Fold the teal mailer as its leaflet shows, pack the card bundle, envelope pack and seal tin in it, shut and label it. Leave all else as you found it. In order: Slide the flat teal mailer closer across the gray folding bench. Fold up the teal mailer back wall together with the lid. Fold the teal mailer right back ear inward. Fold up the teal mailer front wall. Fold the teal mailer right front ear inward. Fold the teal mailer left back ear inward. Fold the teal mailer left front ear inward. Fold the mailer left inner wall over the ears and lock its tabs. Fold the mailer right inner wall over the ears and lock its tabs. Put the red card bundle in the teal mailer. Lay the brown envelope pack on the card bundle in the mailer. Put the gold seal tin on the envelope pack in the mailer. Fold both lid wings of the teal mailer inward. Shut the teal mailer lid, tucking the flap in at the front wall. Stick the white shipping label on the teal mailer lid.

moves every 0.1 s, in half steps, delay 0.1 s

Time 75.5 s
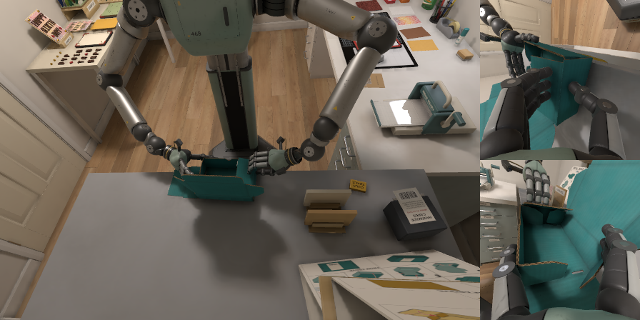C556 R445697372587514452458469415126t500422644i523573647m500574647r477578644e344652465 L494697368420559509558581494028t500523645i523479646m500478647r477478646e585603414

Rm500499500
L500500500i500499501
L500500500500502500500
hold
L498500502
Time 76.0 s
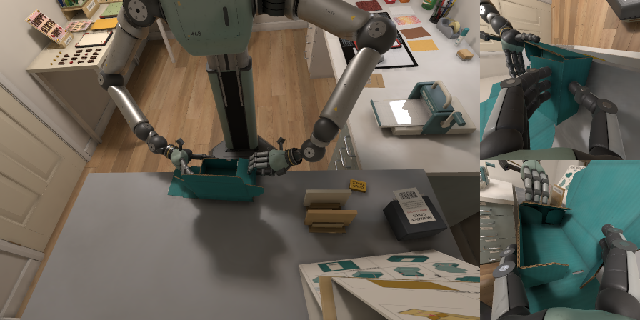C556 R445697372585514450456468416126t500422644i523573647m500573647r477578644e344653466 L495697367419558510558581493028t500523645i523478647m500478647r477477646e585603413

Rm500501500
R502502502502504498500 Lm500501500
R504502503r500498501 Lr500501501
R508502503502506498500 Li500500499
R508504503502510498500t500501500
